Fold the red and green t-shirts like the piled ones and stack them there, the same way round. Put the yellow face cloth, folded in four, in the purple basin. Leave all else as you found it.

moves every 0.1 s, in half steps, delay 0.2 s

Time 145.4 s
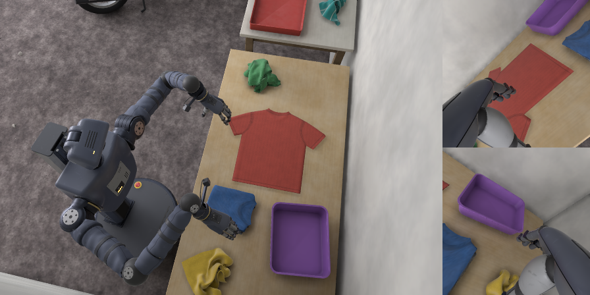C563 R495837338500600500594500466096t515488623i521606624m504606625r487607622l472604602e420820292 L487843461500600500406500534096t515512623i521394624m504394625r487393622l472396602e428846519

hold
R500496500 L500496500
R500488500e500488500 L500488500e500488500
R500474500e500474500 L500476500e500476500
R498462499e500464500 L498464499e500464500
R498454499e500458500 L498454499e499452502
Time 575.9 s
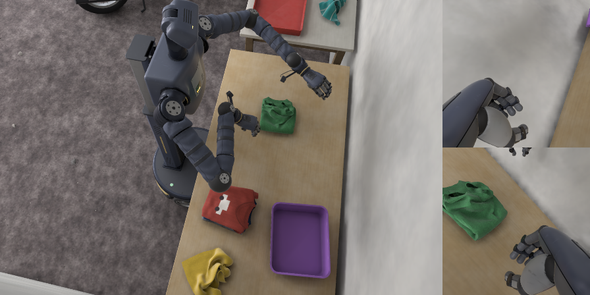C563 R526863459500600500600500503021t515529624i521564625m504565625r487565621l472567609e493822377 L616855500556577471461556573022t515472624i521435625m504434625r488434621l473432610e530821593

L452558527526514531500e481532496
L439548517518524532500e481530496
L430538508512530530500e483526497
L425528505507536527500e483526497
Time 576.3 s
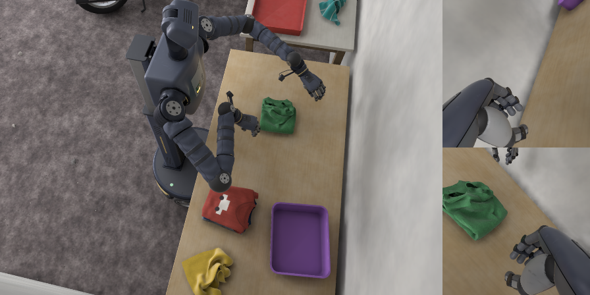C563 R526863459500600500600500503021t515529624i521564625m504565625r487565621l472567609e493822377 L609869508537592488452530583022t515472624i521435625m504434625r488434621l473432610e527828592

L426514500500542523500e483524497
L427502499493544519500e483522497
L432494497488542516500e483520497
L439490497486540512500e486518496
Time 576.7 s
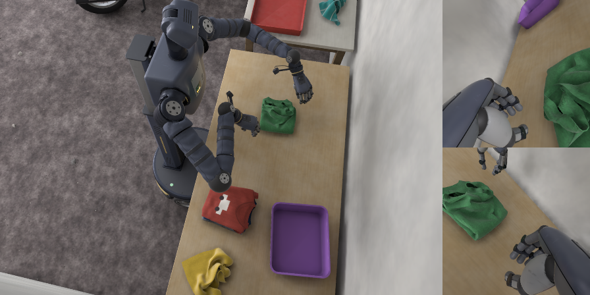C563 R526863459500600500600500503021t515529624i521564625m504565625r487565621l472567609e493822377 L595875509517598488468517593022t515472624i521435625m504434625r488434621l473432610e522834592

L447486499484536507500e488516497
L453482500484532504500e488514500
L461482500485528503500e489510498
L469484501486522501500e492508498
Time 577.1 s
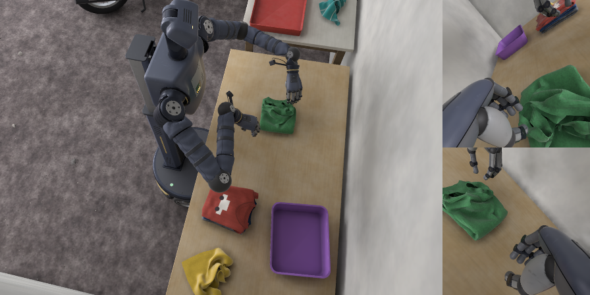C563 R526863459500600500600500503021t515529624i521564625m504565625r487565621l472567609e493822377 L580874508501597476496524597022t515472624i521435625m504434625r488434621l473432610e519838591

L478488501488516500500
L487492502492510502500
L496496500
L498500499
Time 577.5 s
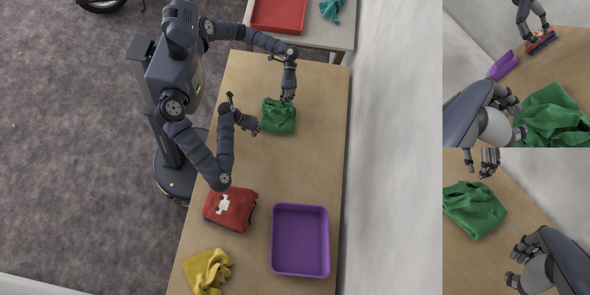C563 R526863459500600500600500503021t515529624i521564625m504565625r487565621l472567609e493822377 L571870508495594465514535593022t515472624i521435625m504434625r488434621l473432610e517840592

L498500499500500500500
hold
hold
L501510498500502500500t500506500i500494500m500494500r500494500l500494500
L499520497497504501500
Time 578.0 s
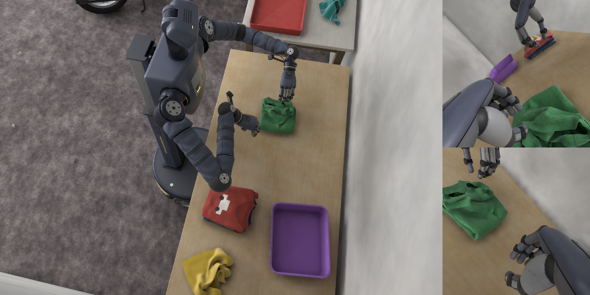C563 R526863459500600500600500503021t515529624i521564625m504565625r487565621l472567609e493822377 L570869508493593463517538591022t515472624i521435625m504434625r488434621l473432610e517840591

L499524497
L499524497497502501500
L499524495496504500500
L500524496496504500500
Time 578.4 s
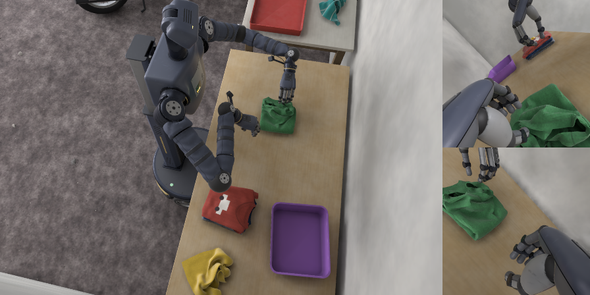C563 R526863459500600500600500503021t515529624i521564625m504565625r487565621l472567609e493822377 L570873508492592462518539590033t515477624i521429625m504429625r488429621l473427610e516841590

L499524497497504501500
L499522497
L501514498498502499500
hold
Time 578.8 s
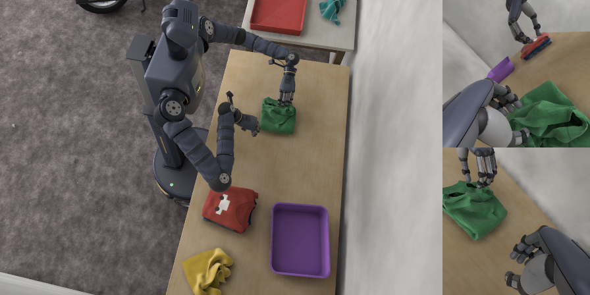C563 R526863459500600500600500503021t515529624i521564625m504565625r487565621l472567609e493822377 L570878507491591460521542589034t515478624i521429625m504429625r488429621l473426610e516844587

L500500500500500500500
hold
hold
L500508500
L500518500
